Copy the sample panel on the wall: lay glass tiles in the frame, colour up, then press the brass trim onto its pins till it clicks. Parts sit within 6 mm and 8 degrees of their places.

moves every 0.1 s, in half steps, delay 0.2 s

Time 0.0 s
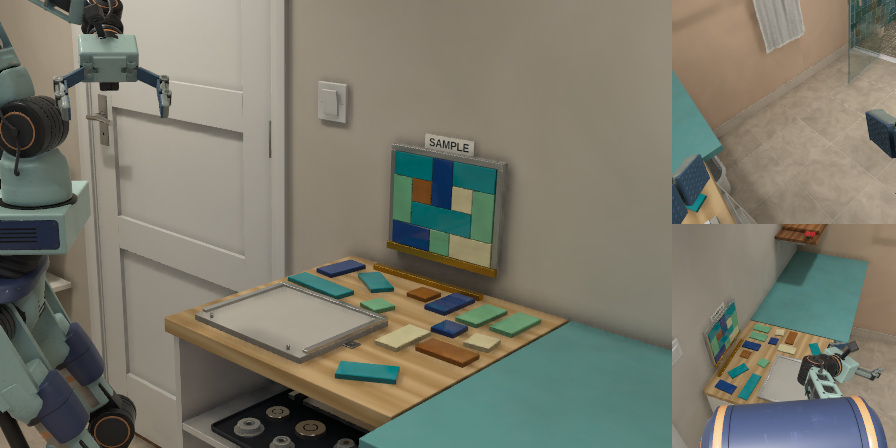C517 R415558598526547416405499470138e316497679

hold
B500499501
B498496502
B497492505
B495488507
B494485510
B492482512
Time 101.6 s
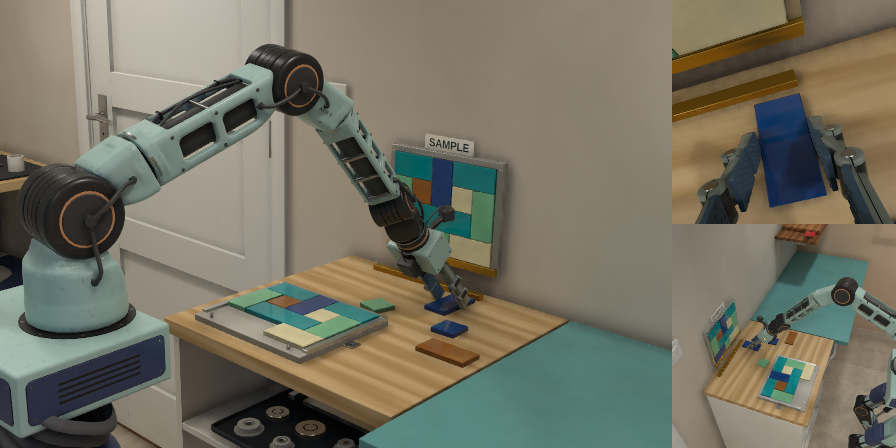C517 R556654655545576547572500431048e480541574

R484454498499488498500
R468446492499482498500
R444458487501472497500
R424480481500464496500
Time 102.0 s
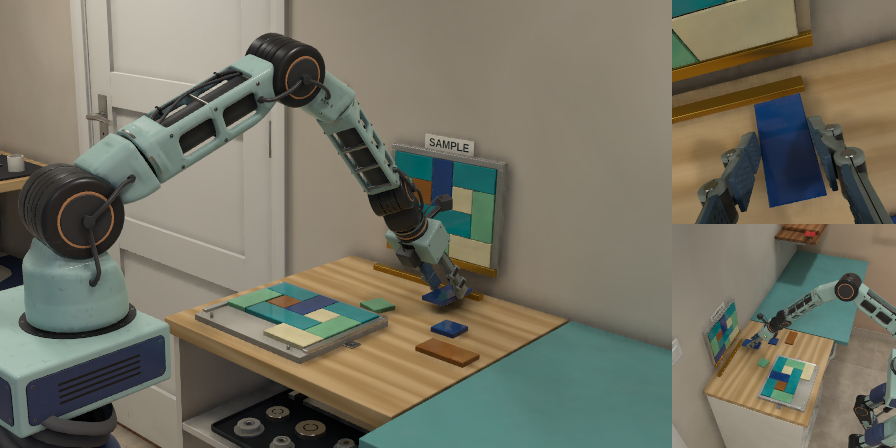C517 R553647655543576549576499435048e481537570

R414494479500460496500
R409498481500460496500e505472452
R412500480501462497500e510480452
R408502479499462498500e517486444
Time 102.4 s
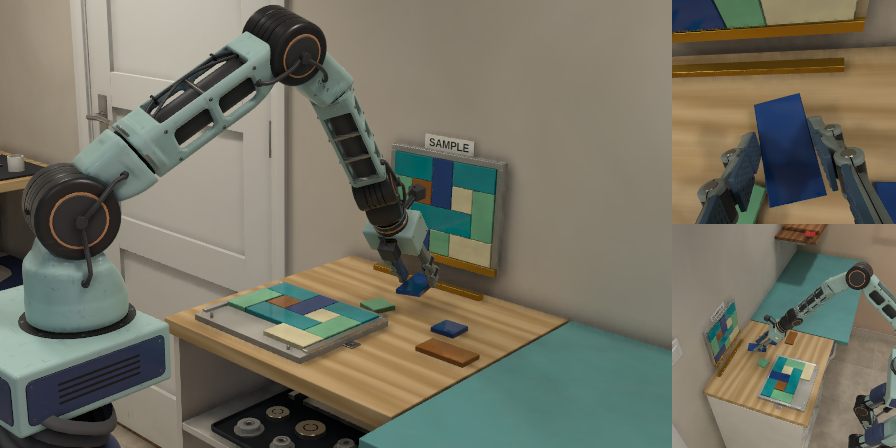C517 R537643651532575559590496456048e481528559

R410498479500460496500
R412500478500460496500
R410500479501462497500
R410500479499462498500e523508442
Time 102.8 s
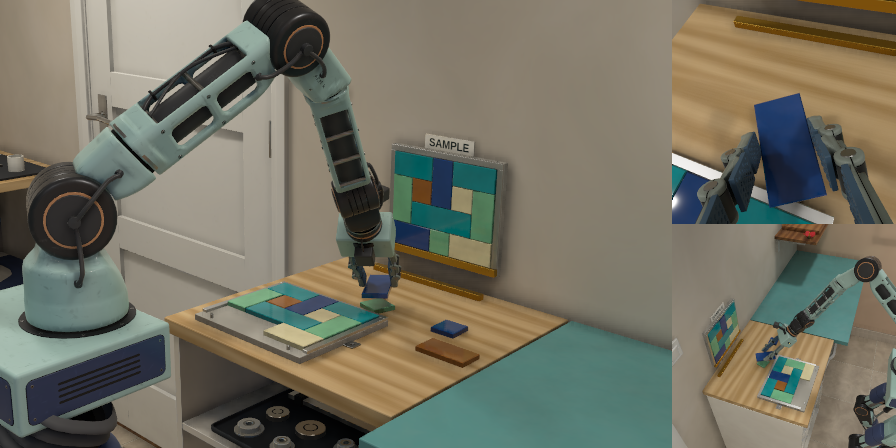C517 R521642647518574565598494480048e482523550

R410500479501460497500
R413502477501460497500
R409502477499462498500
R409500477498462496500
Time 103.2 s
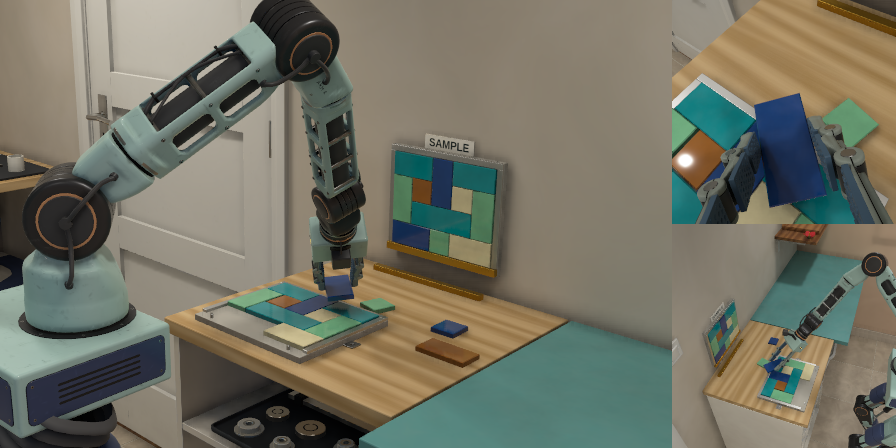C517 R500642641499573568599490512048e486523539

R413500477500462496500
R413500477500462496500
R413502477500462496500
R416504478498462496500
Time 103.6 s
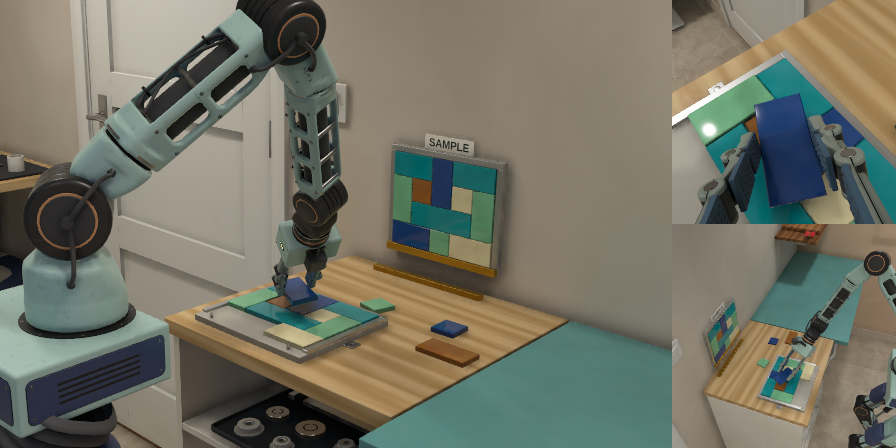C517 R481642636482574565591487539048e481518541

R420510478499462498500
R426514480501464497500
R441514485501472497500
R463508490499480498500
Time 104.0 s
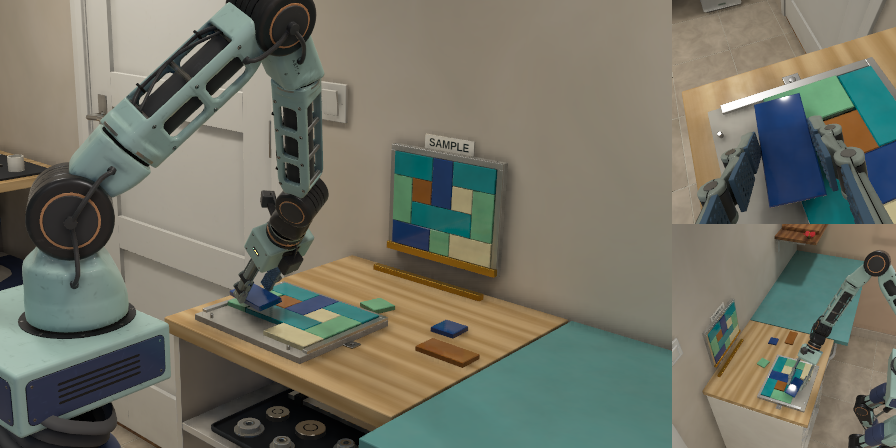C517 R463643631467575558576484564048e478516544

R482504495
hold
hold
hold
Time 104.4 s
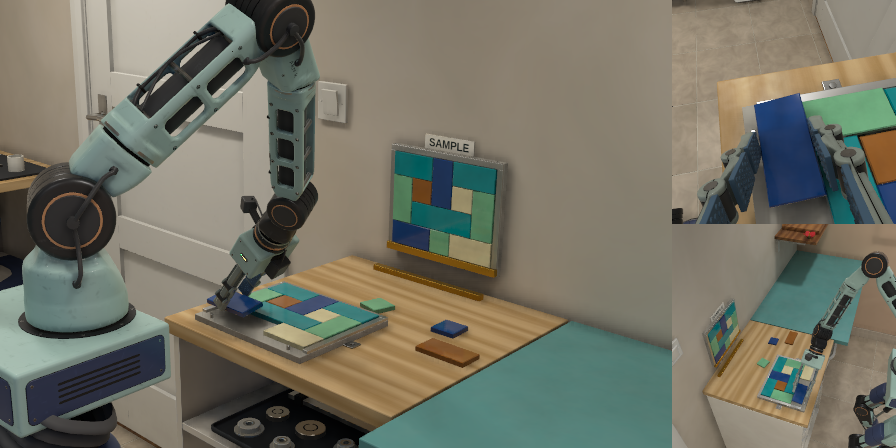C517 R456645630461575553567484572048e478516547

R500510500
R500522500
R501522502502500499500
R499516503
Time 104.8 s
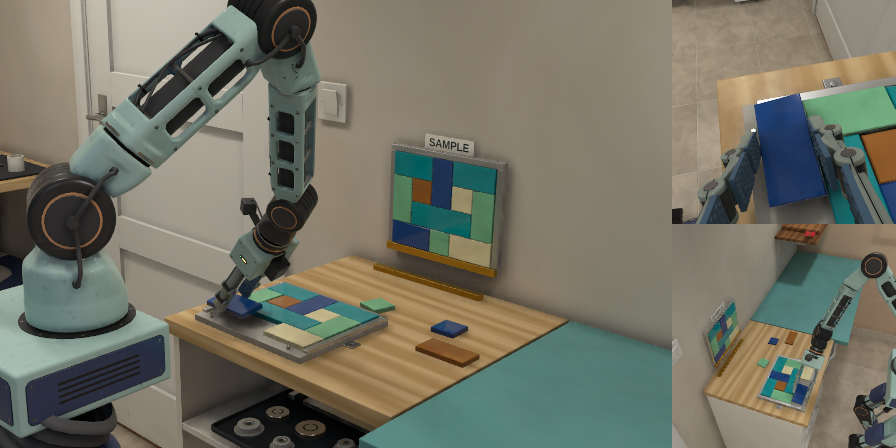C517 R456647630461575553567484572048e478517547

R497510503
R497504503
hold
R500500500
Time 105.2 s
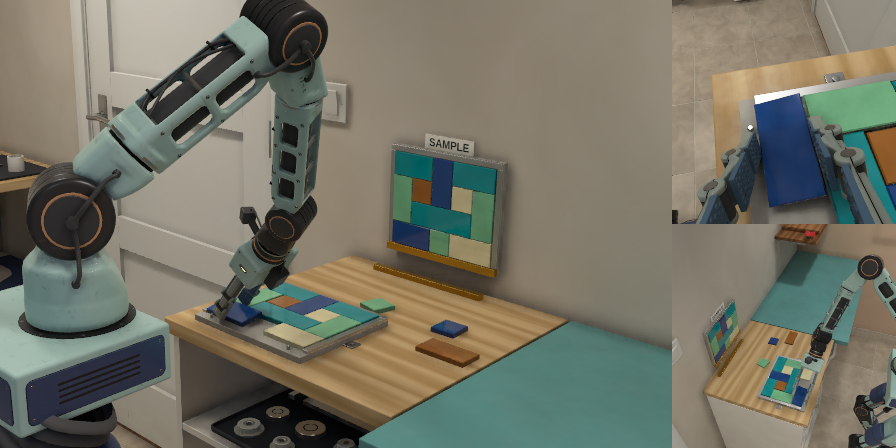C517 R455650630461575554567483572048e482521547

hold
R500500500
R500500500500500500510
R500500500500500500506
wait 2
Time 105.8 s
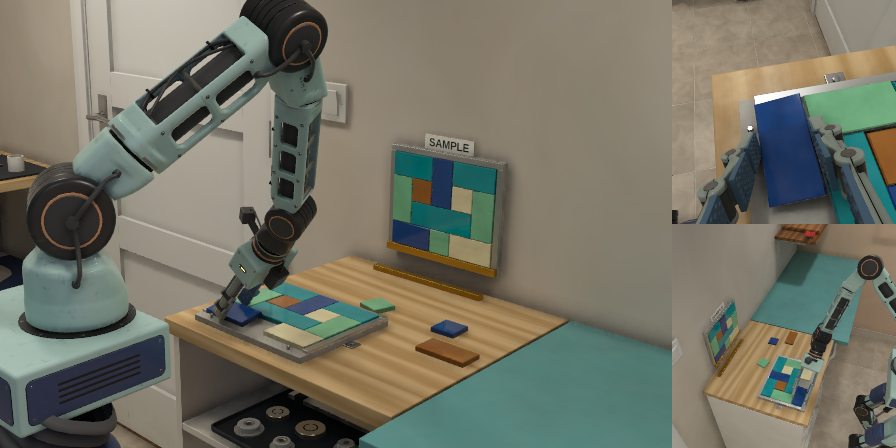C517 R455650630461575554567483572048e482521547

hold
R498500501504500498500e513510481
R499498503505500496500e521514469
R504496505
R508498508
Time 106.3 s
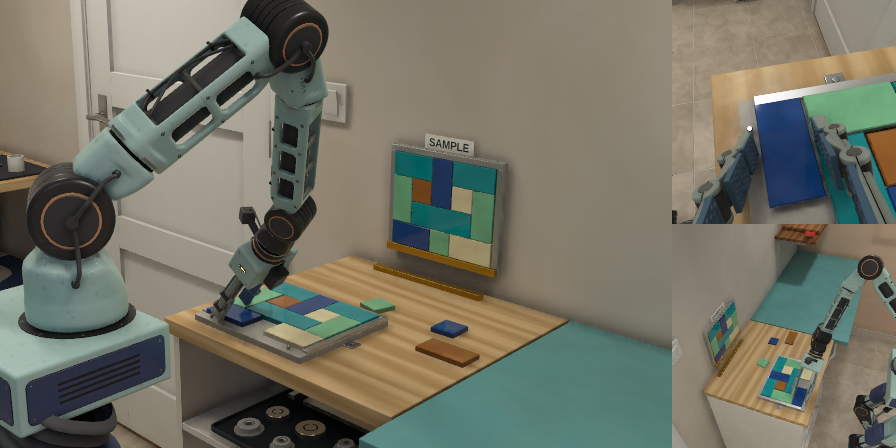C517 R455650631462575554567482572054e483522546

R505500507
hold
hold
R498500496502502499503e512508484
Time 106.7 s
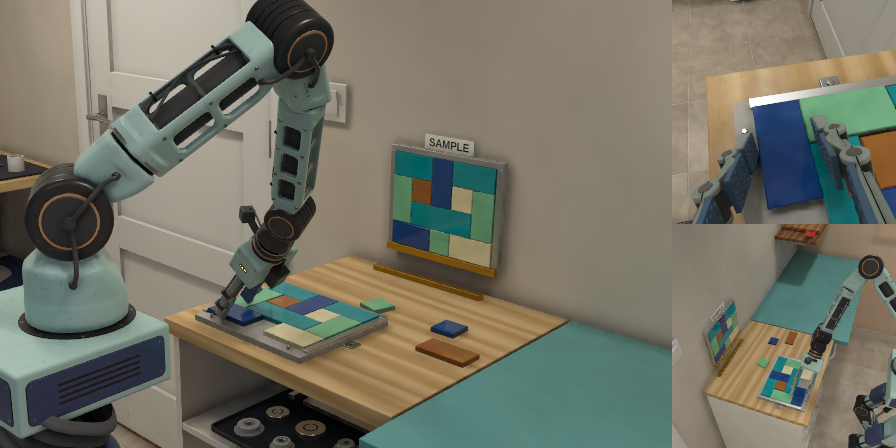C517 R456650632463575555567480572054e484523545

R496498495e514508478
R498488496500500500500e501494487
R505478502498500501500e484480498
R535472511497504503500
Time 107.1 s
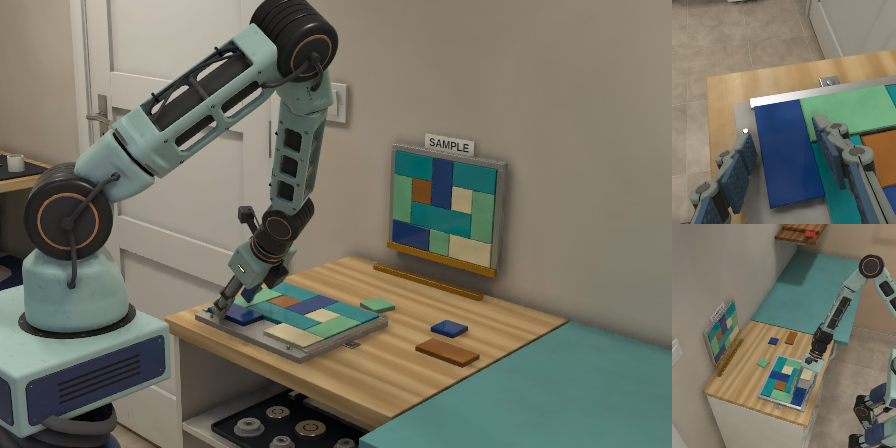C517 R456649631463574556567480571057e486524542

R565472519495508504500
R588482527494510507500
R601494530492512508500
R608500531492512508500
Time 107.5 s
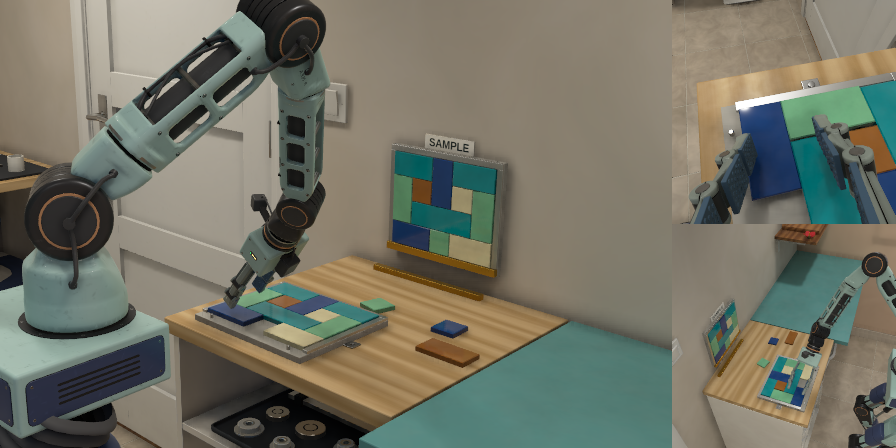C517 R463644633464575556570482569057e480518545

R606500532493512505500
R604500533493514505500
R604500533493514505500
R603502531493512505500
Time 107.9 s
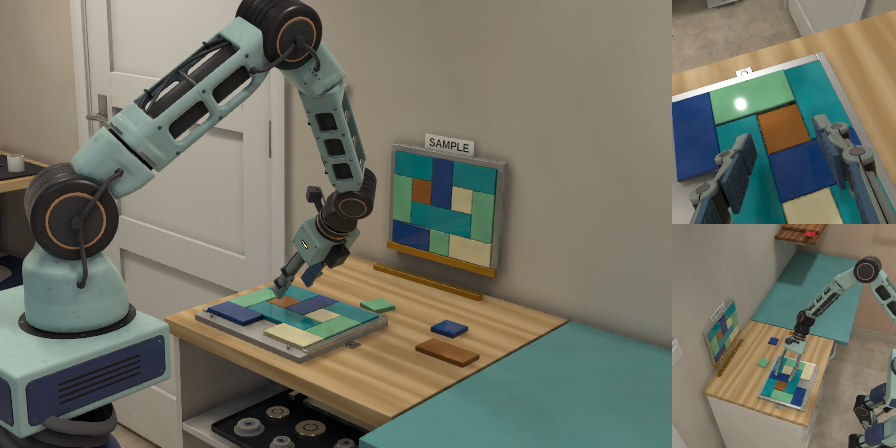C517 R485643640464576554576490564057e480522553

R601508530495512504500
R595516528497512503500
R586522526497510503500
R563520518498506501500
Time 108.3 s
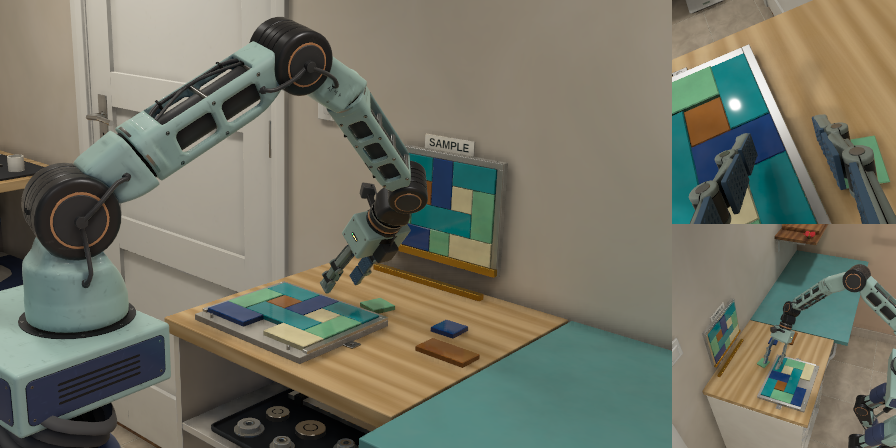C517 R508644647465577553582497557057e484533561

R538516512500504500500
R518508507500504500500
hold
hold
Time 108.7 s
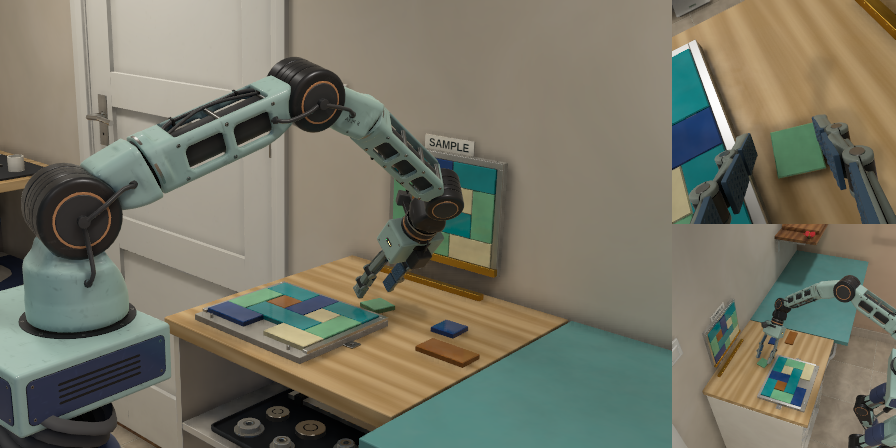C517 R522648651466577553584500554057e489546565

hold
R500512500501500497500
R501526502
R501530502499500498500
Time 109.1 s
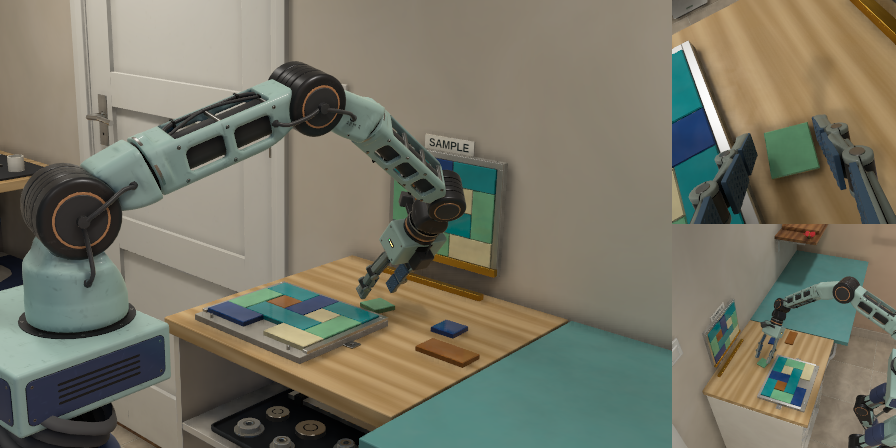C517 R522648651467578553585500553057e489547566

R501524502
R500512500
hold
hold
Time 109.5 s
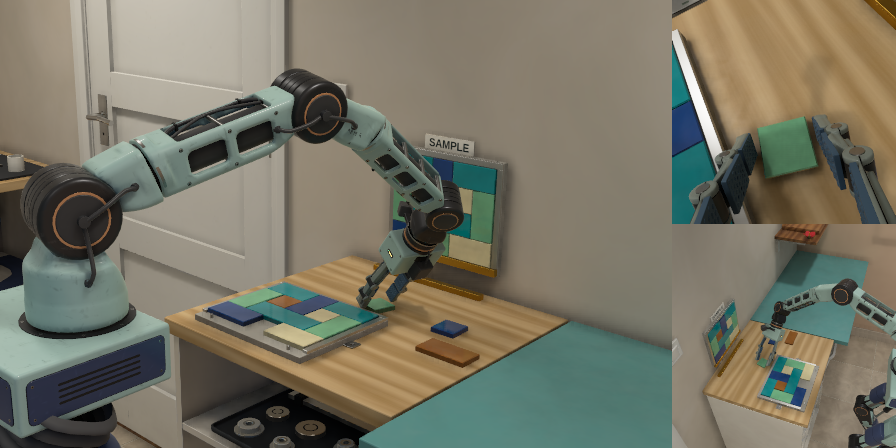C517 R522654652468578553585499553057e489550567

hold
R500500500500500500460
R500500500500500500460
R500500500500500500460
R500500500500500500460
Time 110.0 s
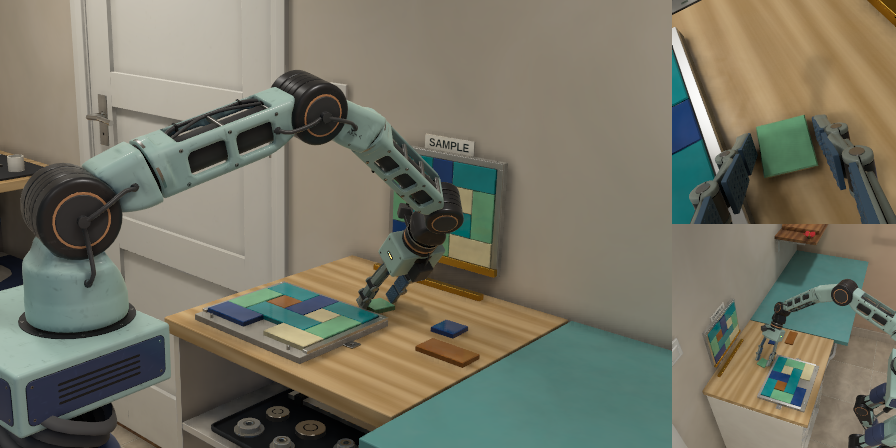C517 R522654652468578553585499553054e489550567

R500500500500500500490
R500500500500500500490
R499494498500500500490
R497484499
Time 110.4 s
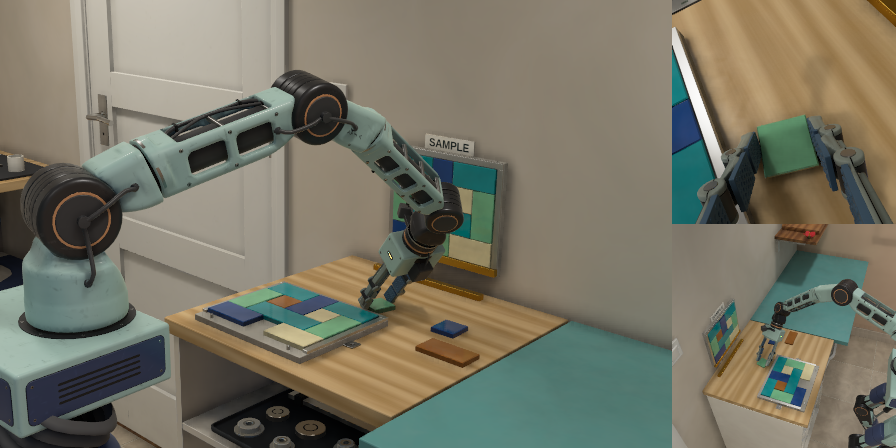C517 R522654652468578553585499553048e489550567

R491464495
R479446487501496502500
R457448471501492502500
R429472453503488503500
